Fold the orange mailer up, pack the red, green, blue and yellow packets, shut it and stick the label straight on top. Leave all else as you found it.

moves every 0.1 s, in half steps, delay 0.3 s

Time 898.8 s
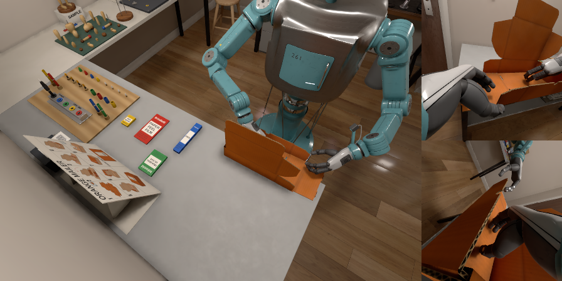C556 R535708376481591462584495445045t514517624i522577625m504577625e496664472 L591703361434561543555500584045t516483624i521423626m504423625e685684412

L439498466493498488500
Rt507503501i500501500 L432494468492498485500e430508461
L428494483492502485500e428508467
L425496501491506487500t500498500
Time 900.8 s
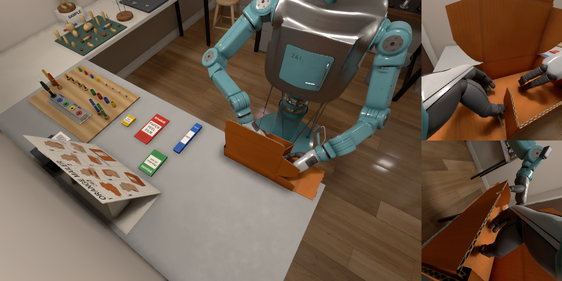C556 R534708376480591463584496445045t515517624i521577625m504577625e496664471 L568704355443572539557500582045t516484624i521423626m504423625e664686400

L533498409509498513500
Ri500500501 L506508414504500507500
Rt508502500 L480514440
L464514475
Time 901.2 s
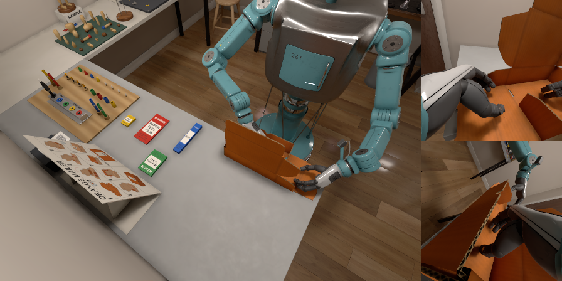C556 R535708376480591463584496445045t515517624i521577625m504577625e496664471 L579702338435562543554499584045t516484624i521423626m504423625e669682394

L458512507
L461506528
L475504545497498497500
L493504558494498492500
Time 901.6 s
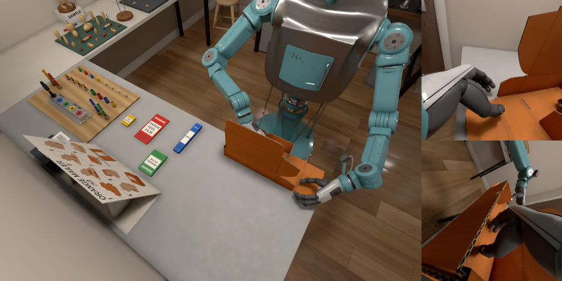C556 R535708376481591462584495445045t515517624i521577626m504577625e496664471 L573704332434561544555500584045t516484624i521423626m504423625e661680389

Ri499500500 L501502567493500490500e527520543
L497498574492500485500
L483498574492498485500
Ri500501500 L466500565493492488500i501502500
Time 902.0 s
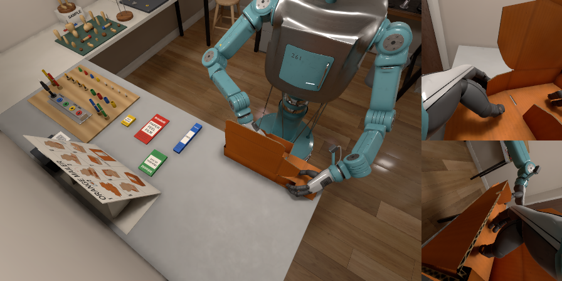C556 R535708376481591462584495446045t515517624i521576626m504577625e496664471 L571705343437566540554500584046t516484624i521422626m504423625e664684396

L454500551496480491500
L448500537499470496500
Ri501501499 L443502523501464498500e442520550
L442504512500464500500e442512535
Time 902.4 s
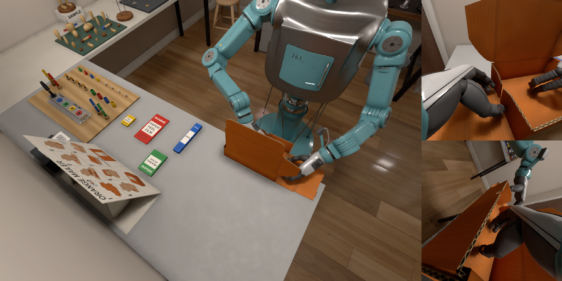C556 R534708376480591463584496445045t515517624i520577626m504577625e496664471 L565705357441574532547500588045t515483624i521423626m504423625e662689405

L446502501500466500500e445506524
L452502492500468500500e448500514
Ri500499500 L463502491500476500500i500500499e462498503
L479502494500486500500e480498496
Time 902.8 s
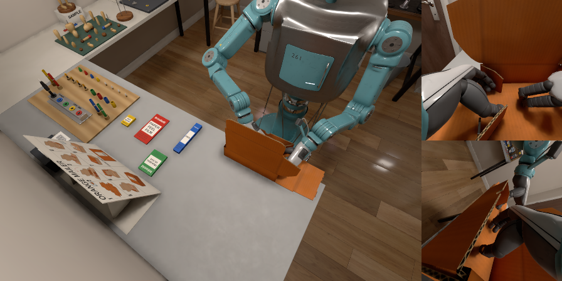C556 R534708376480591463584496445045t515517624i521577625m504577625e496664471 L553705359435574516523499597045t515483624i521424626m504423625e650692413

L495502496498498499500e504498487
L511502499498508499500i500498500e528496477
L527502506500518500500e551494467
L543500510500530500500i500497501
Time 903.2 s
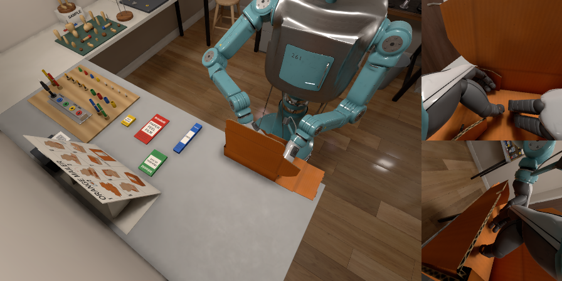C556 R534708376480591463584496445044t515517624i521577625m504577625e496664471 L549705358433574508512500599044t515483624i521425625m504423625e645691413

Rt508501501i500500501 L547488510500536500500
L538470505502534501500
L523446498502532501500
Ri500501500 L510424493500530500500i500501500
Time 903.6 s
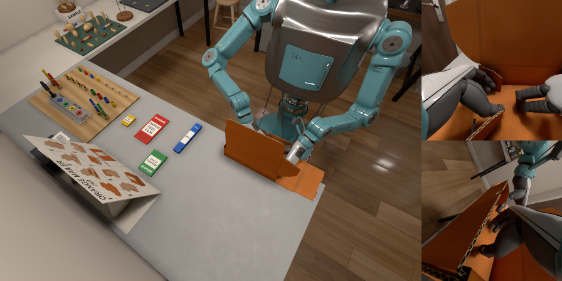C556 R534708376480591463584496445045t515517624i521576625m504577625e496664471 L557704361436574520530500595045t515483624i521423625m504423625e659689405

L503422490501524498500
L500438492501518498500
Rt508501500 L500462494500512500500
L499484496
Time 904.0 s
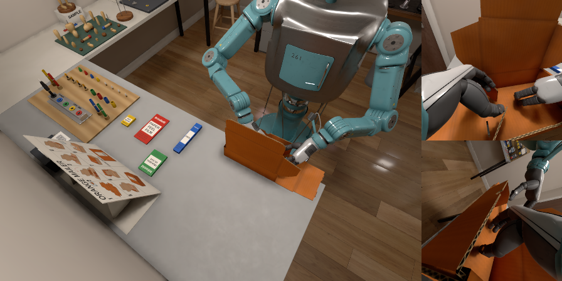C556 R535708376480591463584496445045t515517625i521576625m504577625e496664471 L560690360442574533550500587045t515483624i521423625m504423625e663682391

L499498498502502501500
hold
hold
hold
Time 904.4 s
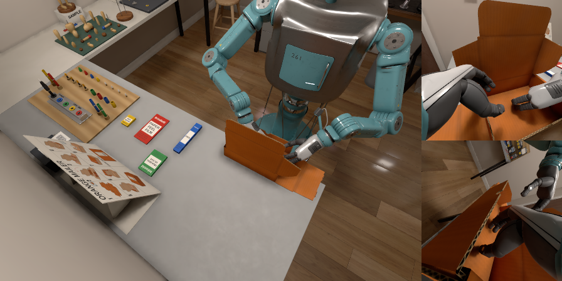C556 R535708376480591463584496445045t515517624i521577625m504577625e496664471 L560684360444574536554500584045t515483624i521423625m504423625e663679388

hold
L521500498501500502500t500504500i500496500m500496500
L549498496503500505500t500510500i500490500m500490500
Rt508501500 L581496494506500508500t500514500i500486500m500486500
L602496494507500510500
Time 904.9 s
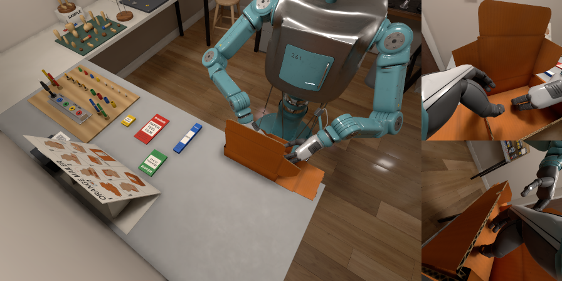C556 R535708376480591463584496445045t515517624i521577625m504577625e496664471 L561684360444574537555500584045t515483624i521423625m504423625e665679388

L610500494509500513500
L610504494509498513500
L604524493510492515500
L598544493510486515500
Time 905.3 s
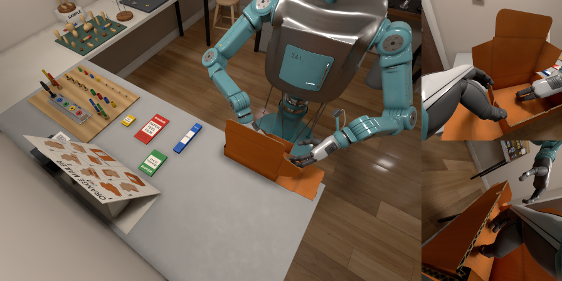C556 R535708376480591463584496445045t515517624i521577625m504577625e496664471 L579683359439569539554500584072t515496624i521410626m504410625e686675394

L594560492510482517500
L590568493510482517500e535502587
L571578492510486515500e504522574
L549584489509494513500e477536552
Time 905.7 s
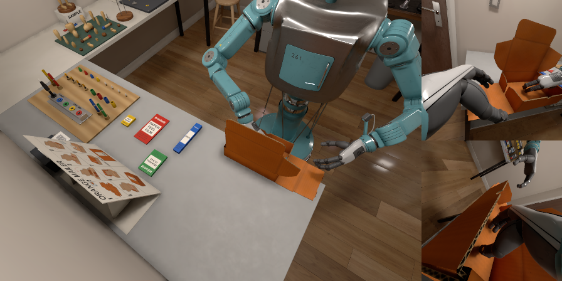C556 R535708376480591463584496445045t515517624i521577625m504577625e496664471 L601689358428558539548501588074t515498624i521409625m504409625e704669409

L529588487507500512500
L513586491505504510500
L489566503502504507500
L467540513501502502500
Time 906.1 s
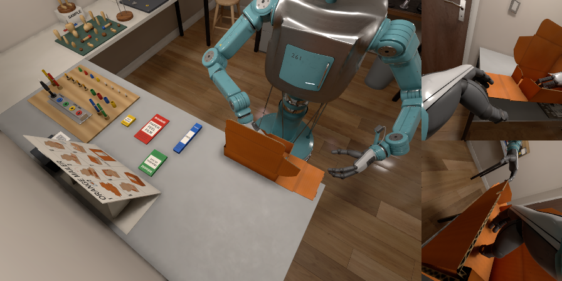C556 R535708376480591463584496445045t515517624i521577625m504577625e496664471 L614705356419547536540500591074t515498624i521409625m504409625e700676421

L458512523502502501500
L456488529
L464466531500504500500
L471452529500508500500
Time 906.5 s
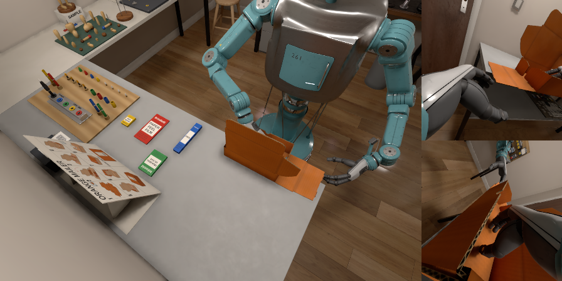C556 R535708376480591463584496445045t515517624i521577625m504577625e496664471 L611716357418542539542500591074t515498624i521409625m504409625e693681422

L467448526500512500500
L458452521500512500500
Rt508502501i500501501 L448460514501514502500
L442466506503516505500
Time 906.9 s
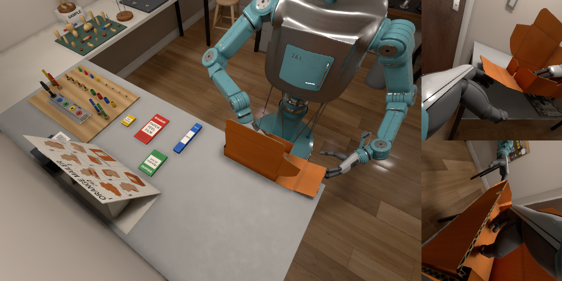C556 R535708376480591463584496445045t515517624i521577625m504577625e496664471 L604709364419542542546500589074t515498624i521409625m504409625e696679421

L437474496505516506500
L435480487504514507500
Ri500501500 L433492480506510508500
L434496470506506508500
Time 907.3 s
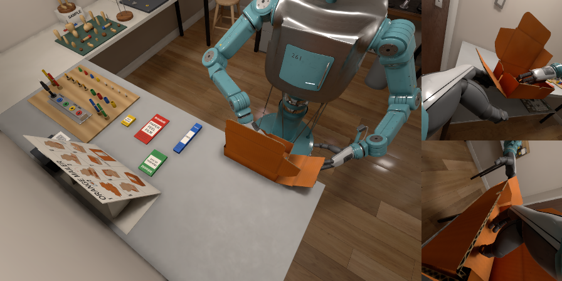C556 R535708376480591463584496445045t515517625i521576626m504577625e496664471 L593700367423540551555500584074t515498624i521409625m504409625e692680413

L440500464507504506500
L444502457507502504500i501498500
Rt508501499i500502499 L450504450508496500500
L453502447509494496500
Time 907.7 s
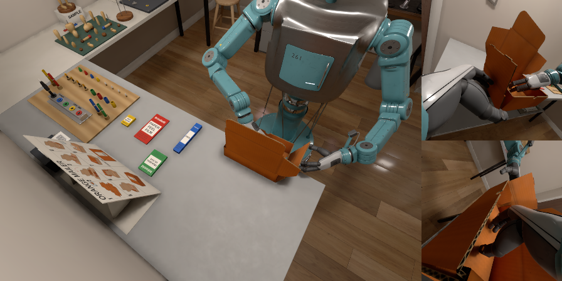C556 R535708376480591463584496445045t515517625i521576626m504577625e496664471 L579698362425533557560500580073t515498624i521410625m504409625e679684404

L455502445510492495500
L457500448514492494500
L461498455521496492500
Rt508502501i501500500 L464496467526504491500i501498499
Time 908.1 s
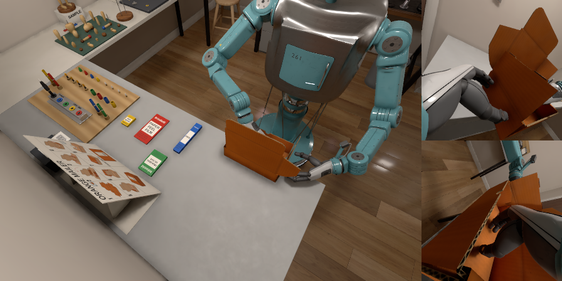C556 R534708376480591463584496445045t515517624i521577625m504577625e496664471 L569698352424529558559494581074t515498624i521409626m504409625e667683396

L470494481528512491500
Ri501500501 L479494494527520493500i499500500
L484496499529522494500
L485496500529520492500
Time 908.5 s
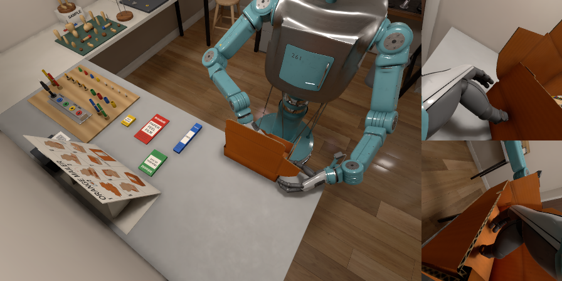C556 R534708376480591463584496445045t515517624i521578625m504577625e496664471 L561697344425524562558478578075t514499624i522408625m504409625e657679386

L491494502530514490500i500501500
Rt507502500 L496494505531504488500t502498501
L498494508523490486500
Ri499500500 L495496511511480482500
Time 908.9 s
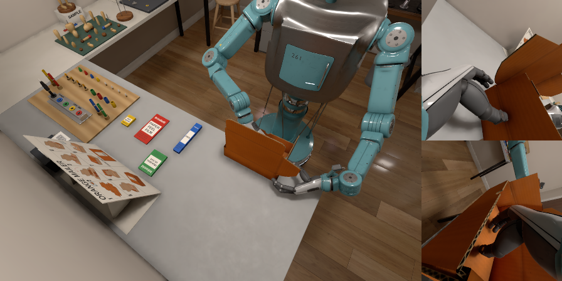C556 R535708376481591462584495445045t515517624i522577626m504577625e496664471 L559695344437512577567460562075t514498624i521408625m504409625e649673379

L494498515497474482500
L491498516488470484500t502500500i500502500m500501500
L490500520481470488500t502496500i500504500m500502500
L488502519475472493500t502491500i500507500m500504500e544510521
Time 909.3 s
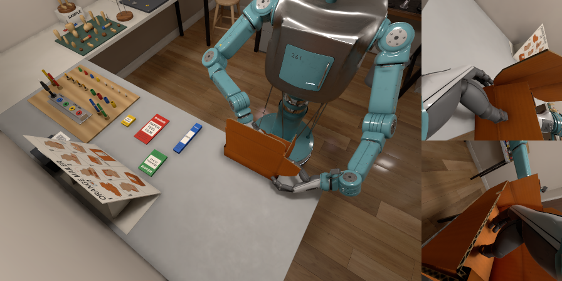C556 R535708376481591462584495446045t515516624i521577626m504577625e496664471 L558693345431509572557445561075t514498625i521409625m504406625e655675381

Rt507503501 L491506518471478500500
L496510515469484506500t500493500m500505500
L499514512469494514500m500505500
L502516509470502518500t498498500
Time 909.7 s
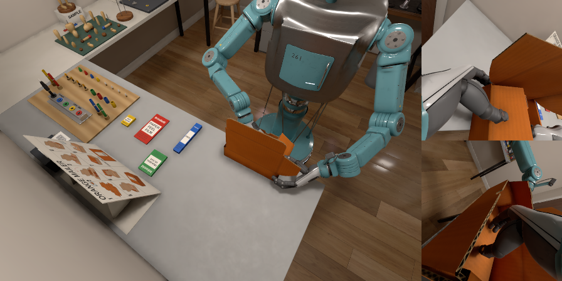C556 R535708376480591463584496445045t515516624i521577626m504577625e496664471 L556694348420524555539452578071t516496624i521414625m505406625e664677385

Rt506502500 L503516505474506517500t497500500i500501500
L503514503482506513500t496501500m500502500
L501512502490504507500t496502500
Lt495503500i500500501
